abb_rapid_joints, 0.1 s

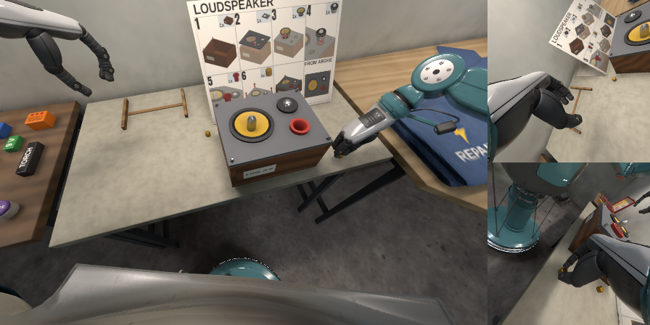R joints 96 57 -89 94 121 -74 -80, 488 -243 25, 0 0 -100, -34 94 0, 3, tips 15 33 125, 16 59 126, 6 44 67. L joints 101 79 -59 122 89 -79 24, 485 319 214, 0 0 -100, -94 34 0, 35, tips 15 -22 125, 21 -72 125, 4 -72 125. Torso joints 169. Base. Camera 199 5 424, 51 4 -86, 8 -100 0
T_ROB_R: MoveAbsJ [95.7,57.3,-88.9,93.8,120.9,-74.5,-80.2], vmax, fine, tool0;
T_ROB_R: g_MoveTo 3.3;
T_ROB_R: Set_thumb [15.1,33.1,124.5];
T_ROB_R: Set_index [15.6,58.9,126.1];
T_ROB_R: Set_middle [6.4,43.8,67.4];
T_ROB_L: MoveAbsJ [100.6,79.1,-58.6,122.1,89.2,-79.2,24.0], vmax, fine, tool0;
T_ROB_L: g_MoveTo 35.0;
T_ROB_L: Set_thumb [15.3,-21.9,124.7];
T_ROB_L: Set_index [20.9,-71.8,125.4];
T_ROB_L: Set_middle [4.1,-72.0,125.1];
Set_torso [168.9];
Set_base [0.0,0.0,0.0];

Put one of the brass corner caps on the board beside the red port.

T_ROB_R: MoveAbsJ [98.7,57.7,-86.8,94.9,122.2,-78.0,-77.2], vmax, fine, tool0;
T_ROB_R: g_MoveTo 0.0;
T_ROB_R: Set_thumb [15.5,41.2,122.5];
T_ROB_R: Set_index [16.8,51.0,123.8];
T_ROB_R: Set_middle [6.3,43.7,65.7];
T_ROB_L: g_MoveTo 35.5;
T_ROB_L: Set_thumb [15.3,-21.4,124.6];
T_ROB_L: Set_index [20.8,-71.9,125.3];
T_ROB_L: Set_middle [4.0,-72.5,125.4];
